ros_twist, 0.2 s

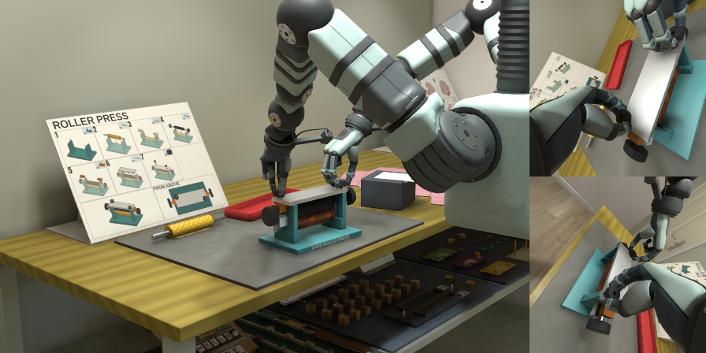R 462 -69 129, 0 0 -100, 36 93 0, 18, tips 13 24 104, 20 54 105, 5 56 105, -8 34 49. L 516 77 128, -1 0 -100, -84 55 1, 18, tips 12 -25 104, 21 -54 105, 6 -56 105, -8 -34 49. Base. Camera -460 1219 493, 65 -73 -22, -75 -66 -2

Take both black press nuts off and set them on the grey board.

right_twist: {linear: {x: 0.001, y: -0.002, z: 0.002}, angular: {x: 0.03, y: -0.02, z: 2.05}}
right_gripper: {position: 0.003}
right_thumb: {thumb_x: 0.002, thumb_y: 0.017, thumb_z: -0.007}
right_index: {index_x: 0.000, index_y: -0.006, index_z: 0.000}
right_middle: {middle_x: 0.001, middle_y: -0.008, middle_z: -0.002}
right_ring: {ring_x: 0.000, ring_y: 0.000, ring_z: 0.000}
left_twist: {linear: {x: 0.000, y: 0.000, z: 0.005}, angular: {x: 0.02, y: -0.02, z: 2.07}}
left_gripper: {position: 0.003}
left_thumb: {thumb_x: 0.005, thumb_y: 0.002, thumb_z: 0.005}
left_index: {index_x: 0.000, index_y: 0.000, index_z: 0.000}
left_middle: {middle_x: 0.000, middle_y: 0.000, middle_z: 0.000}
left_ring: {ring_x: 0.000, ring_y: -0.003, ring_z: -0.007}
cmd_vel: {linear: {x: 0.000, y: 0.000}, angular: {z: 0.00}}
